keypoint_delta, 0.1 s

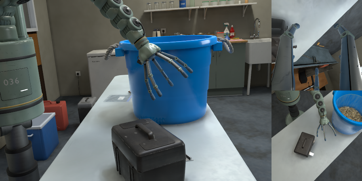R 132 254 1027, 54 81 -24, 77 -59 -26, 182, tips 0 -100 192, 95 -31 192, 59 81 191, -59 81 192, -95 -31 191. Camera 531, -2 25 97, 100 7 0

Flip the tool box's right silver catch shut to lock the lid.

R499498500499499498501500500i500500500m500500500r500500500l500500500
